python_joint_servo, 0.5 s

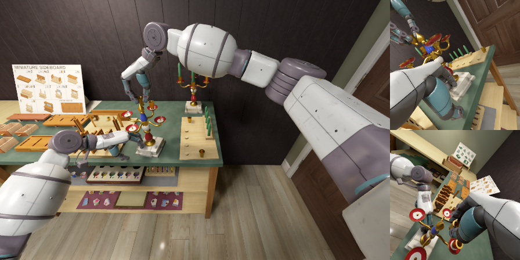R joints 117 36 -76 86 94 -66 -11, 833 -55 269, 0 0 -100, 52 86 0, 13, tips 21 39 153, 35 71 155, 9 75 155. L joints 65 28 -31 94 79 -65 -42, 770 40 43, 13 -34 -93, -30 89 -36, 61, tips 22 -17 153, 30 -99 155, 6 -99 154. Torso joints 418. Base. Head -24 40. Camera 218 -36 560, 70 -32 -64, -41 -91 0
right.servo_j([2.044, 0.631, -1.332, 1.493, 1.642, -1.155, -0.185])
right.gripper.move(0.013)
right.move_thumb(0.021, 0.039, 0.153)
right.move_index(0.035, 0.071, 0.155)
right.move_middle(0.009, 0.075, 0.155)
left.servo_j([1.141, 0.495, -0.541, 1.640, 1.382, -1.138, -0.724])
left.gripper.move(0.061)
left.move_thumb(0.022, -0.017, 0.153)
left.move_index(0.030, -0.099, 0.155)
left.move_middle(0.006, -0.099, 0.154)
torso.move(0.418)
base.move(0.000, 0.000, 0.000)
head.move(-0.422, 0.690)

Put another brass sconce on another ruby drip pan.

right.servo_j([2.030, 0.495, -1.350, 1.388, 1.635, -1.128, -0.225])
right.gripper.move(0.000)
right.move_thumb(0.022, 0.053, 0.149)
right.move_index(0.033, 0.064, 0.152)
right.move_middle(0.009, 0.067, 0.152)
left.servo_j([1.150, 0.490, -0.562, 1.619, 1.364, -1.158, -0.712])
left.gripper.move(0.046)
left.move_middle(0.006, -0.089, 0.155)
torso.move(0.417)
